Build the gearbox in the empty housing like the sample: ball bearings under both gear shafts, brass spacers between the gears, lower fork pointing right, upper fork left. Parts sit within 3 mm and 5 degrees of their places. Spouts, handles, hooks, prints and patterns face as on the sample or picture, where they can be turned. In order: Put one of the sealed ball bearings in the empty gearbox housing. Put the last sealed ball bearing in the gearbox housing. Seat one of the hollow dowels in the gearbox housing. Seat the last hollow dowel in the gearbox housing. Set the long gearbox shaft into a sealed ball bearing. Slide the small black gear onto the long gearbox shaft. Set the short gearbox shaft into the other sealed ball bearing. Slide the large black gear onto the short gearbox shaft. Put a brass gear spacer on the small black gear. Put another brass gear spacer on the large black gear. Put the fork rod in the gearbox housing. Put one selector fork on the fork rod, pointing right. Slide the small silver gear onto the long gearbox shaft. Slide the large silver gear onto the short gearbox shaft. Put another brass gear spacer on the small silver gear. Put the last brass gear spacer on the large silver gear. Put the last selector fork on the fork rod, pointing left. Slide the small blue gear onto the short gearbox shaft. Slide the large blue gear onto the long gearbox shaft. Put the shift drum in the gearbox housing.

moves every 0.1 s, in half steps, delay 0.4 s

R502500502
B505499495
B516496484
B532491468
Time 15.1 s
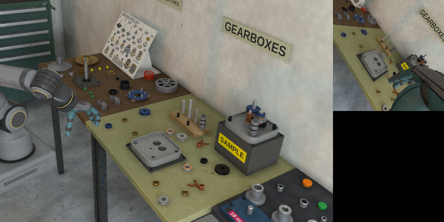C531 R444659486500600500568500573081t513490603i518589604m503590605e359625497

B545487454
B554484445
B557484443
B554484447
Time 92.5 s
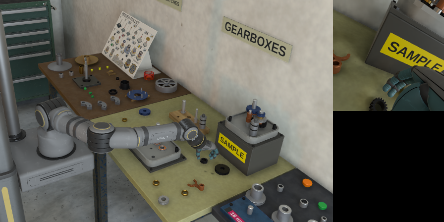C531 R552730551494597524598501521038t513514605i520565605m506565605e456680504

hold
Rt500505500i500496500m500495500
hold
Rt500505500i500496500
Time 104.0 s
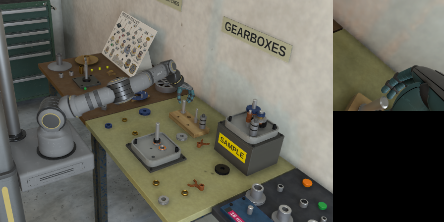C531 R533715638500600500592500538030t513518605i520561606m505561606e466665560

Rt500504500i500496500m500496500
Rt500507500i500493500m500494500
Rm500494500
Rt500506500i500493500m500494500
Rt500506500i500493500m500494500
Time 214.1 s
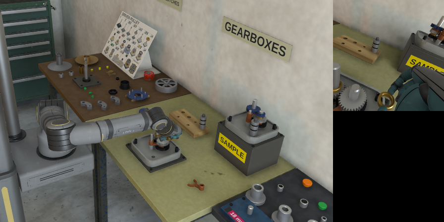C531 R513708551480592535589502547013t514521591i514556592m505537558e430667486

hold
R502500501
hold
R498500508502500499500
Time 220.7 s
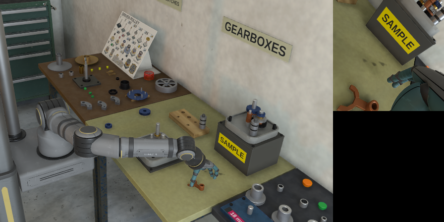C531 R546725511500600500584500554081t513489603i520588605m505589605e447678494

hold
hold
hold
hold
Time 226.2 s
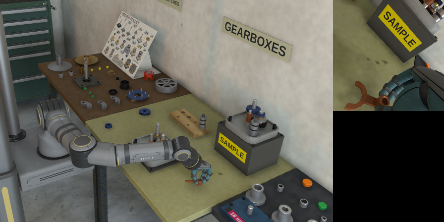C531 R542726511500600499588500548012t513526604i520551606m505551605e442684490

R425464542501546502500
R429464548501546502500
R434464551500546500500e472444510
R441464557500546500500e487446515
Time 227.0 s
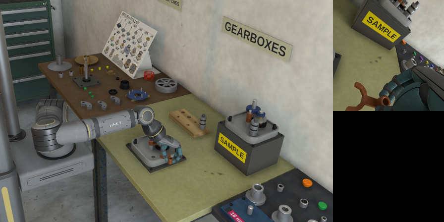C531 R514711523500600499600500496012t512526604i520550605m504551605e419665483

R465464581500546500500
R472462586500546500500
R476466587500546500500e563448569
R483470585502542501500
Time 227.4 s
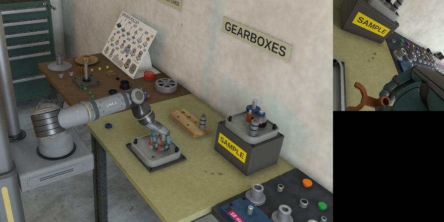C531 R505705534500600499594500467012t512526604i520550605m504551605e420655488

R488480576500536500500
R493494558500526500500
R497508539500518500500
R499512518
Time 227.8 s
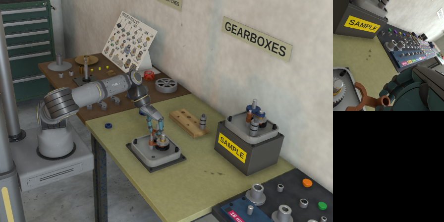C531 R499698548500600499582500442012t512526604i520550605m504551605e429644499

hold
hold
hold
R501502502505514497500
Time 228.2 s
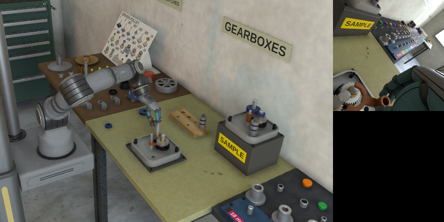C531 R497697559500600499570499428012t512526604i520550605m504551605e437639509

R501506502506528493500
R499510502506526493500
R500512500
R500512500501504498500
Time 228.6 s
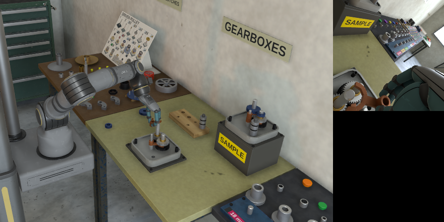C531 R497698560500600500568500427012t512526604i520550605m504551605e438639510

R502514501
R500516500e507508498
R500518500
R501524498
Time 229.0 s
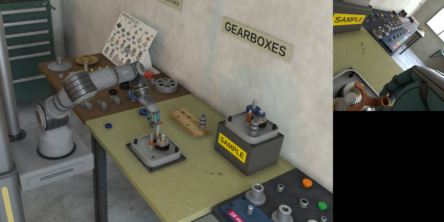C531 R497699560504600503558500419012t512526604i520550605m504551605e439638512

R502528501
R502526501
R500520500
R500516500
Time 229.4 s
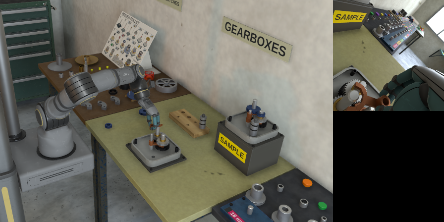C531 R497702560504600502558500419012t512526604i520550605m504551605e440639512

R500516500
R502520501
R502524501
R502526501
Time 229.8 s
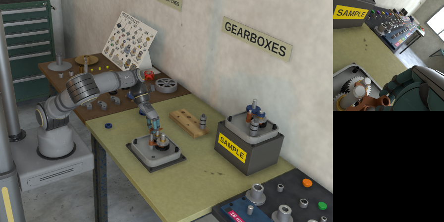C531 R497707560504600502558500419012t512526604i520550605m504551605e441640513

R500522500
R500518500
R500514500e507510496
R500514500e509510497
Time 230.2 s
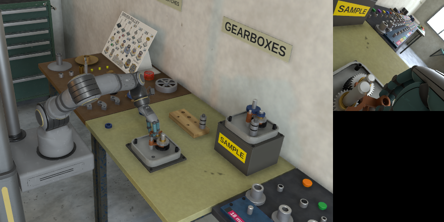C531 R497711560504600502558500419012t512526604i520550605m504551605e442640513

R500514500
R502510501
hold
hold
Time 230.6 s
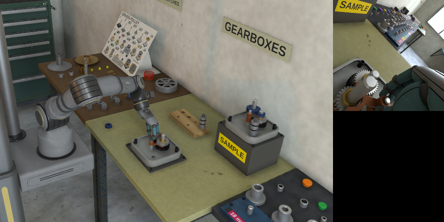C531 R497714560504600502558500419012t512526604i520550605m504551605e444641513

hold
Rt502509497i499495498m500496498
Rt500499500i500499500m500499500
Ri500501500m500501500
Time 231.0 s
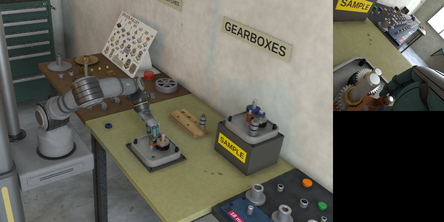C531 R497715560504600502558500419011t512526604i520550605m504551605e445642513

Rt500499500i500502500m500502500
Rt500499500i500502500m500503500
Rt500498500i500503500m500503500
R500500500t500492500i500509500m500510500
Rt501489500i500513500m501512500
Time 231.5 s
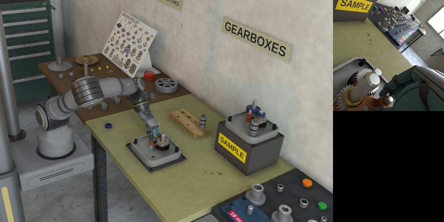C531 R497715560504600502558500419015t512524604i520551605m504552605e445642513

hold
hold
hold
hold
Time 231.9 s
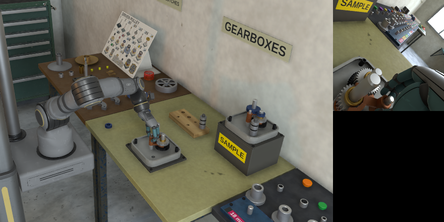C531 R497716560504600502558500419025t512520604i520558605m504558605e445643513

R502492501
R502480501
R500460500
R497442503
R486438512500496500500
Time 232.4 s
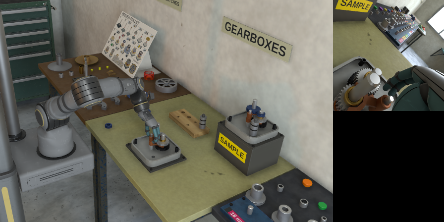C531 R497716560504600502558500419040t513513604i520566605m505566605e445642513

R470452529499488502500e485488500
R450478548499480502500e494494505
R432508565499474502500e506496514
R421526576499470502500e513494525
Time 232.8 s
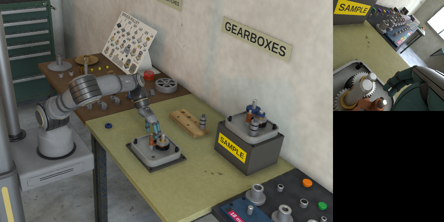C531 R497710560504600502558500419041t513513604i520566605m505566605e442641513

R415536581499468504500e523494536
R415540581499468504500e525494547
R413542580499468502500e528494559
R412542582499468502500e527494569
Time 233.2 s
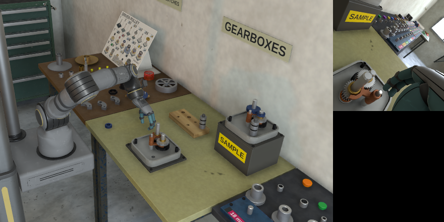C531 R489704567503600503566500425041t513513604i520566605m505566605e441639514

R412540582498468501500e528494580
R415540581497468503500
R415538581499468504500
R421538574499470502500
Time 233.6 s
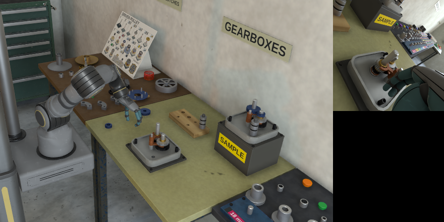C531 R474711582502600502579500439041t513513604i520566605m505566605e445637521

R428538566499472502500e513508589
R445538550499480502500e513514575
R465536531499486502500e513518554
R485528516
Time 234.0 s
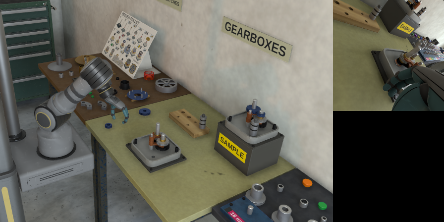C531 R459718596501600500590500456041t513513604i520566605m505566605e449636537

R494516505
R499506502
hold
hold
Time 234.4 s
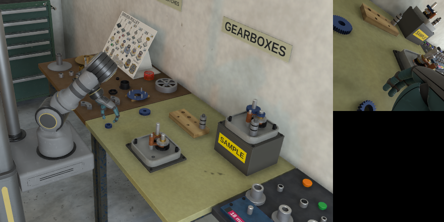C531 R448725606500600500595500468041t513513604i520566605m505566605e451638551

hold
hold
hold
R501500496
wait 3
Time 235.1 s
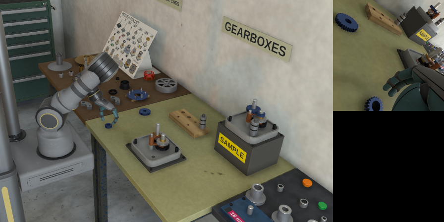C531 R447727607500600500595500469041t513513604i520566605m505566605e451639553

R502512499
R502524499
R501532498
R501528498
R501520498
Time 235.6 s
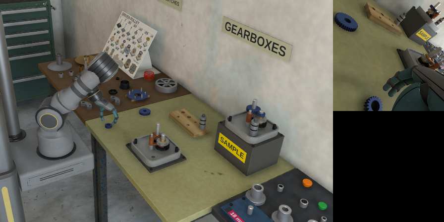C531 R447728606500600500595500469041t513513604i520566605m505566605e451639553

R502514501
hold
hold
hold
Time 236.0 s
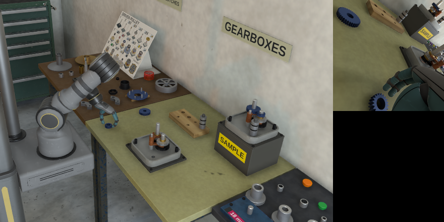C531 R447732606500600500595500469041t513513604i520566605m505566605e452640555

Rt500505500i500495500m500496500
hold
Rt500505500m500496500
Rt500504500i500495500m500496500
Rt500504500i500495500m500496500
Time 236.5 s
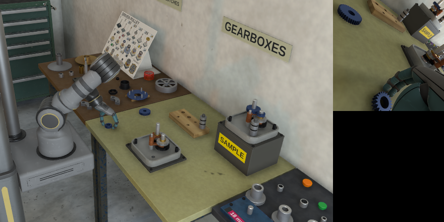C531 R447734606500600500595500469041t513513604i520566605m505566605e453641557

Rt500504500i500495500m500496500
R501502498t500504500i500495500m500496500
Rt500504500i500495500m500496500
Rt500505500i500495500m501500500
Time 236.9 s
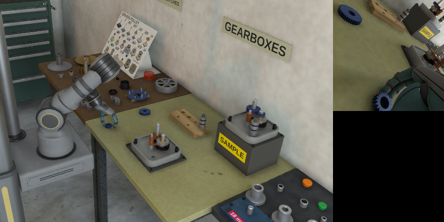C531 R447734606500600500595500470031t513517604i520561605m505560605e453641557

Rt500499500i500494500m500501500
Rt500503499i500498499m500498499
Rt500508498i499496499m500496499
R500494500
R500480500
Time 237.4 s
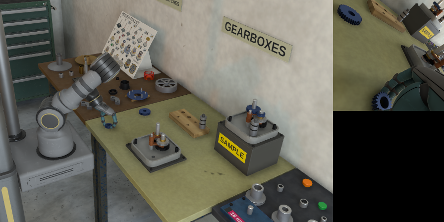C531 R447734606500600500595500469025t513520605i520557606m505557605e453641556

R502456499e492484470
R509432498500498500500t501507499i500496499e487476454
R525414499500492500500e483474432
R548404500500482500500e484480416
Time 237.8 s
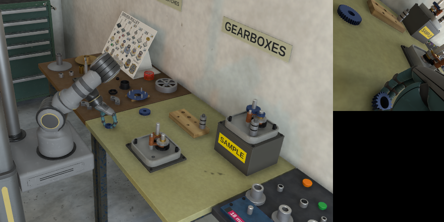C531 R447734606500600500595500469023t513520604i520556606m505557605e452641556

R573406499500474500500e492494403
R595416495500466500500
R608432489500460500500
R612448482500456500500
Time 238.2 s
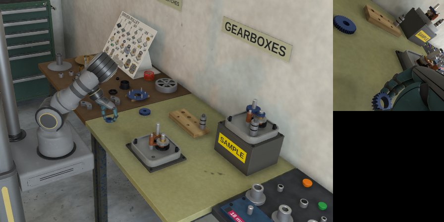C531 R448724606500600500596500471023t513520604i520556606m506557605e450637549

R611460473501454498500
R607470463501454498500
R599476455501452498500e494556408
R593482447501454498500e491560414
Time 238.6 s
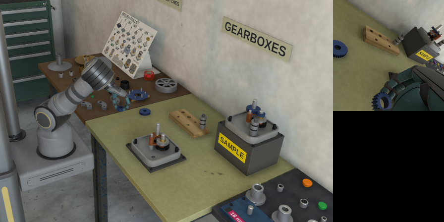C531 R463708606499600500599501489023t513520605i520556606m506557605e449638532

R585484440500454500500e487564419
R579486432500454500500e481564425
R573486424498452499500e476566428
R570486414499454498500e473566436
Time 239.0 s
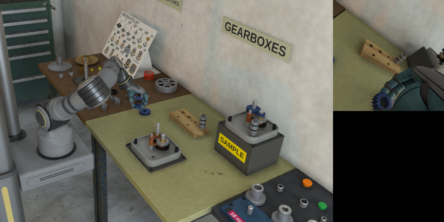C531 R482702600499600500599501517023t513520605i520556606m506557605e449645515

R562488406499454498500e473568444
R556490398501454498500e473570450
R547500399500456500500e475566459
R537512405500462500500e478562468
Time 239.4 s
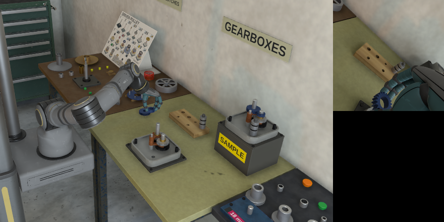C531 R496700589499600500590501544023t513520605i520556606m506557605e446657501

R526524426498470499500
R515532450498482499500
R507528477498490499500
R502518492
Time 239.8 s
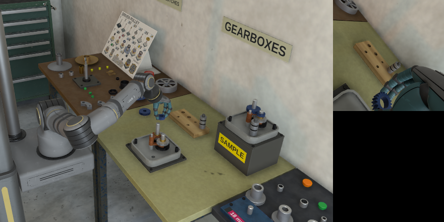C531 R506698571500600500574500567023t513520605i520556606m506557605e441669492

Rt502507499m500496499
hold
hold
hold
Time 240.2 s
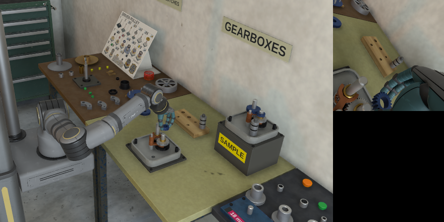C531 R510703561500600500564500576023t513520605i520556606m506557605e439676489

hold
R501500502
hold
hold
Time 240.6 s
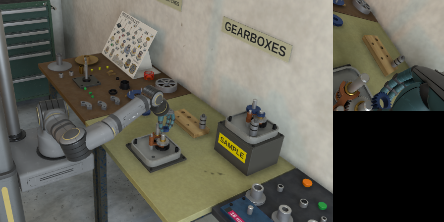C531 R510704561500600500564500577023t514520605i520556606m506556605e439677489

R494502505500498500500
R489506507498496501500
R489510507
R495514503
R499518502
R500522500
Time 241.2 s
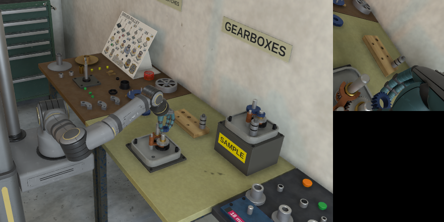C531 R510704561500600500564500577023t514520605i520556606m506556605e439677489

R500522500
R502518501
R502514501
R501516502t499508498m500497499
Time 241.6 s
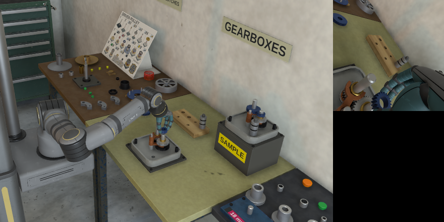C531 R508706562500600499563501578023t514520605i520556606m506556605e438677488

R499520502e499516498
R500524500
R500524500
R502518501
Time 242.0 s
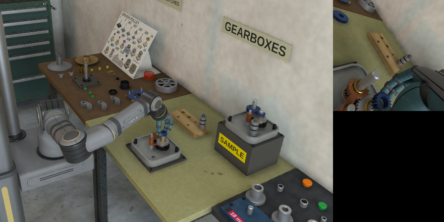C531 R509710562500600499563501578023t514520605i520556606m506556605e438678488

R502510501
R502504501
Rt501507499
hold
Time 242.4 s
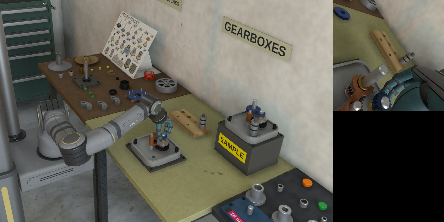C531 R508714562500600499563501578023t513520605i520556606m506556605e438681488

hold
Rt501504499i499498499m500499499
Rt500501500i500501500m500500501
Rt500499500m500501500
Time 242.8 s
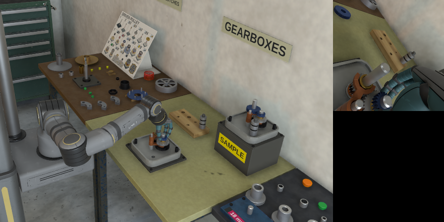C531 R509715562500600499563501578023t513520605i520556606m506556605e438681488

Rt500498500i500502500m500502500
Rt500498500i500502500m500502500
Rt500497500i500503500m500503500
Rt500493500i500509500m500508500
Rt500488500i500514500m500513500
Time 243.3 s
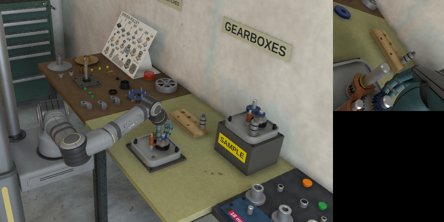C531 R509715561500600499563501578026t513519605i520557606m506557605e438681488

Rt500484500i500517500m500517500
Rt500488500
hold
hold
R499492502
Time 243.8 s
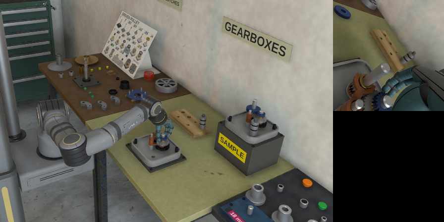C531 R509715561500600499563501578041t513512605i520566606m506565605e438681488

R499478502
R494458513
R487444528
R474448557e520466517
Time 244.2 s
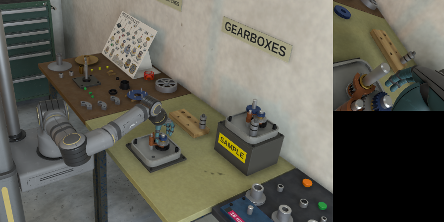C531 R509715561500600499563501578065t513500605i520578606m506578605e438681488

R461466587500502500500e529468523
R454492609e537470530
R453516620500504500500e546470541
R455530622500504500500e552470549
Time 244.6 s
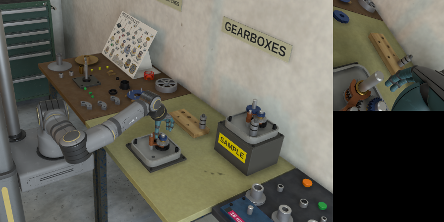C531 R508709563500600499563501578065t513500605i520578606m506578605e439678488

R459536623502506501500e557472561
R461536624502506501500e562476573
R464536625502506501500
R468536626502506499500
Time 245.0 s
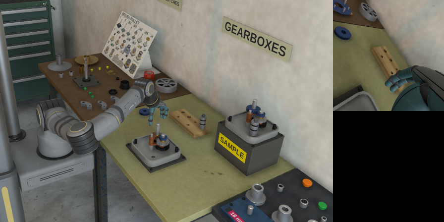C531 R500706580500600498564501577065t513500605i520578606m506578605e445672494

R473536625502508499500e558486605
R476536627502510499500e553496614
R479536625500510500500e547504623
R483536618500510500500e535506619
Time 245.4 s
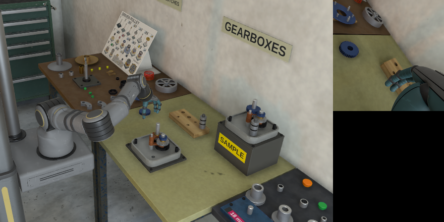C531 R493712602499600498566502575065t513500605i520578606m506578605e455667506

R487536607500510500500e525512610
R494536584502508499500
R496536555
R500530527
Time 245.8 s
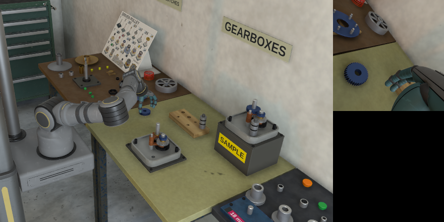C531 R488719624500600499570501571065t513500605i520578606m506578605e465665526

hold
R502506501500502500500
hold
hold
